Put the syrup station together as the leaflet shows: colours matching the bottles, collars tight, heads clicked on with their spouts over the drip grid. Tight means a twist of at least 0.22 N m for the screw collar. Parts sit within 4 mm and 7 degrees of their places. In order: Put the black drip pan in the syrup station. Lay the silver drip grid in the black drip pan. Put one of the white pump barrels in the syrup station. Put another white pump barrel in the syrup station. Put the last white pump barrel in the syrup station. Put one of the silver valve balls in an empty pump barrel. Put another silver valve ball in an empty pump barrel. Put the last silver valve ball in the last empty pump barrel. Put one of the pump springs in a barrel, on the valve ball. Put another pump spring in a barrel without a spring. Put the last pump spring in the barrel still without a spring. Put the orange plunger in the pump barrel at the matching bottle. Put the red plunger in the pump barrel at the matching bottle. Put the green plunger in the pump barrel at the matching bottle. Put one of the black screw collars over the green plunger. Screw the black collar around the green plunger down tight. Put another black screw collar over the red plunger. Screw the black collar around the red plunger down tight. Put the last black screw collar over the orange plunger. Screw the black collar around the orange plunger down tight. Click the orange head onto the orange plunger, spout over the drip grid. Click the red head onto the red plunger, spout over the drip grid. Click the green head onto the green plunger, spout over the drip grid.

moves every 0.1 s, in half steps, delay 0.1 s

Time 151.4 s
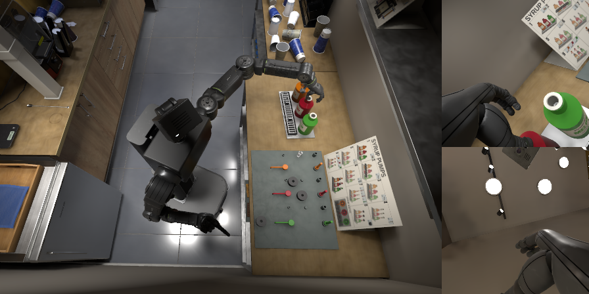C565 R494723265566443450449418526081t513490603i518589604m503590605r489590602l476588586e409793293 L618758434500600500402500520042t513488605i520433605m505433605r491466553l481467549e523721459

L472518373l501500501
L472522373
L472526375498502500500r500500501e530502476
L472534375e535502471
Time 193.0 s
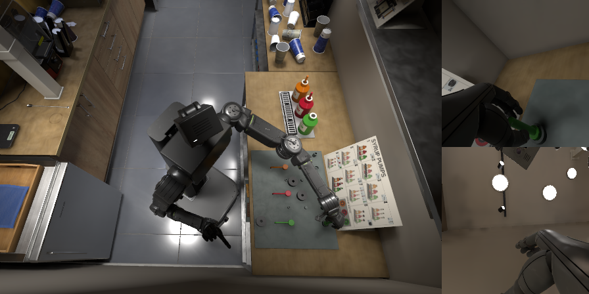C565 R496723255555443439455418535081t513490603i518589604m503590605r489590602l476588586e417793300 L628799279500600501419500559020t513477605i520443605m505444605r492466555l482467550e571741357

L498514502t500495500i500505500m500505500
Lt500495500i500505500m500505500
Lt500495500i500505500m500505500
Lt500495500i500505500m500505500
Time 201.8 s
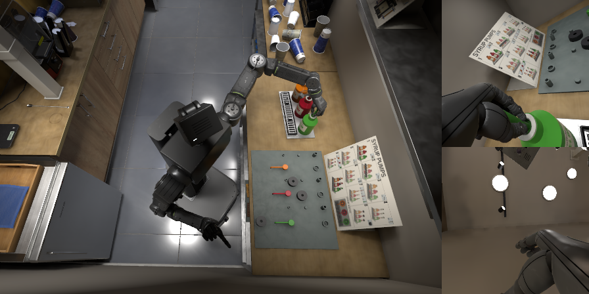C565 R496723256555443439455418535081t513490603i518589604m503590605r489590602l476588586e417793300 L622769420500600498433501574004t513470605i521455605m505450606r491464547l482465543e537718459

Lt500503499i500496500m501497499
Lt500508499i500490500m500492499r500500502l500500502
L498494500t500512499i500486500m500488499r500501503l500501503
L498476500t500515500i500483501m500485500r500502506l500502505
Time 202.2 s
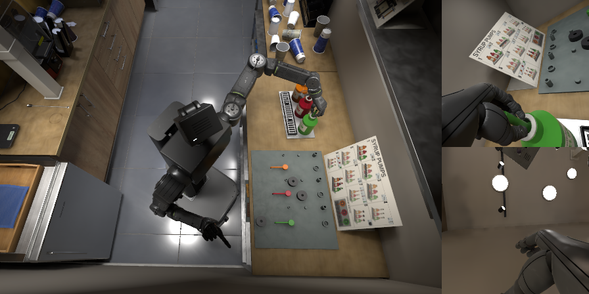C565 R496723256555443439455418535081t513490603i518589604m503590605r489590602l476588586e417793300 L622769420500600498433501574013t512474605i521450605m506446605r491464547l482465543e537718459

L497456497t500516500i499482501m500484500r500501503
L489430483t500517500i499482500m499483500l500500503
L479422467500502500500t500518500i499483500m499483500r500500502l501500501
L461442434m500490500l501500501
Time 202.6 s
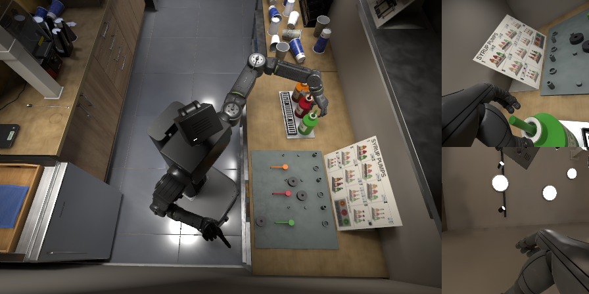C565 R496723256555443439455418535081t513490603i518589604m503590605r489590602l476588586e417793300 L622763420500600498433501574052t512492605i520428606m506427605r491466552l481467548e536717459

L445474406500502502500l501500501
L433502385500502502500m500499500r500500502l500500501
L430512378498504502500e502498498
L428520378e511502494
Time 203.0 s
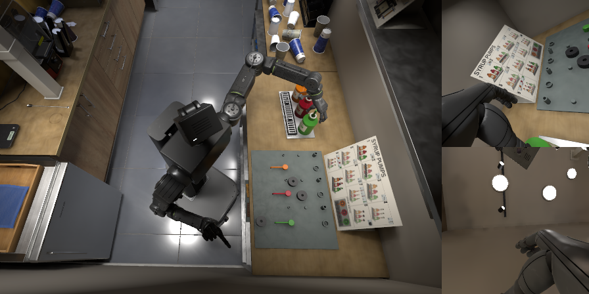C565 R496723256555443439455418535081t513490603i518589604m503590605r489590602l476588586e417793300 L614756406499600499433500574075t512505605i520417606m506417605r491466554l482467549e535716460

L430524378497504503500e520506492
L430530380497504503500e529508488
L430532380
L430534380498504502500
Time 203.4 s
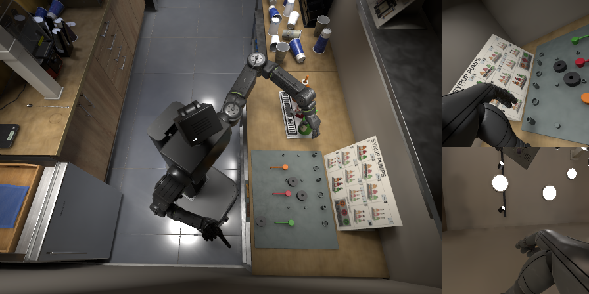C565 R496723256555443439455418535081t513490603i518589604m503590605r489590602l476588586e417793300 L603761385498600499435500576076t512505605i520417606m505416606r491466555l482467550e538716458

L430536380498504502500
L429538382498504502500
L429538382
L431538383498504502500
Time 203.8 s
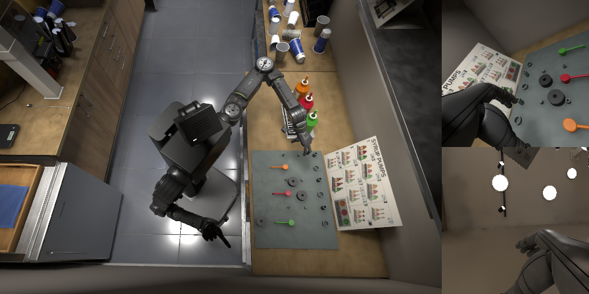C565 R496723256555443439455418535081t513490603i518589604m503590605r489590602l476588586e417793300 L591767365498600498436500577076t512505605i520417606m505416606r491466555l482467550e548719453

L431538383
L431536383497504503500
L429536382
L431536383498502502500e574548385
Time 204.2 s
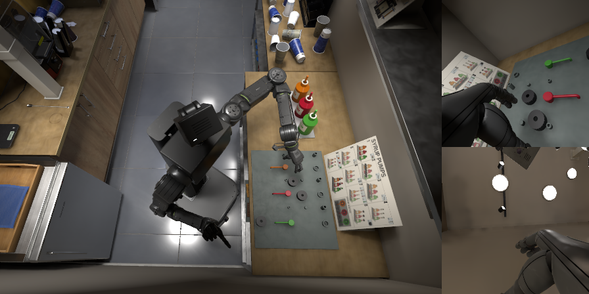C565 R496723256555443439455418535081t513490603i518589604m503590605r489590602l476588586e417793300 L580774345496600498438499578076t512505605i520417606m505416606r491466555l482467550e562725440

L431538385498502502500e564548375
L431540385e553550368
L430542387498504502500e539554367
L431542385e526558362
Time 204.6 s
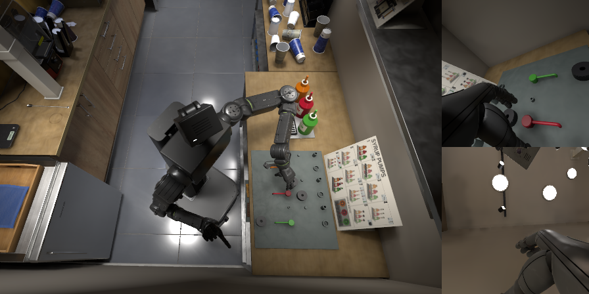C565 R496723255555443439455418535081t513490603i518589604m503590605r489590602l476588586e417793300 L569781324495600497438499579076t512505605i520417606m505416606r491466555l482467550e574734418

L431542385498504502500e516544360
L430544387e508528359
L432546387e500510357
L435546392498502500500e488510364
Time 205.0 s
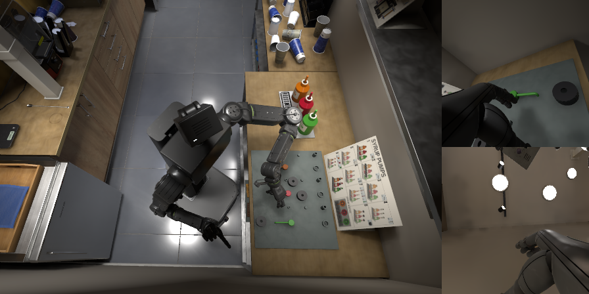C565 R496723255555443439455418535081t513490603i518589604m503590605r489590602l476588586e417793300 L557788304494600497440499580076t512505605i520417606m505416606r491466555l482467550e578742394

L438544397498504502500e477518378
L451538416e473524406
L462528439
L481516467
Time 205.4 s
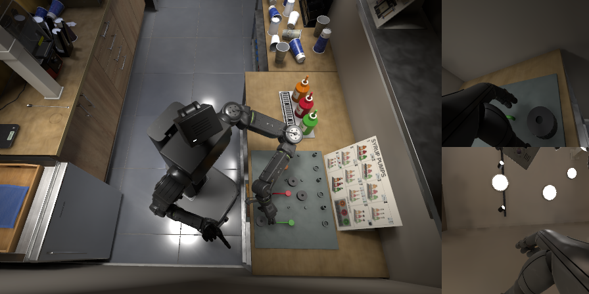C565 R495723255555443439455418535081t513490603i518589604m503590605r489590602l476588586e417793300 L547796286494600496441499581076t512505605i520417606m505416606r491466555l482467550e575745372

hold
hold
hold
L500498502
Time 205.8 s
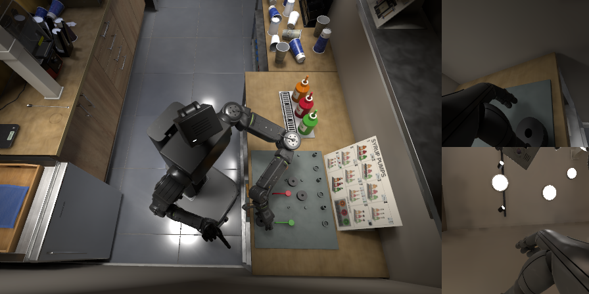C565 R495723255555443439455418535081t513490603i518589604m503590605r489590602l476588586e417793300 L544798281493600496442499581076t512505605i520417606m505416606r491466555l482467550e573747367

hold
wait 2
L501500504
hold
hold
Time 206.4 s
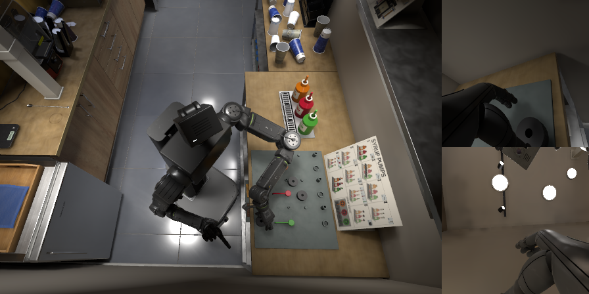C565 R495723255555443439455418535081t513490603i518589604m503590605r489590602l476588586e417793300 L544798282493600496442500581076t512505605i520417606m505416606r491466555l482467550e573747367

hold
hold
L500518502500500498500
L499538504
L499550504500498498500
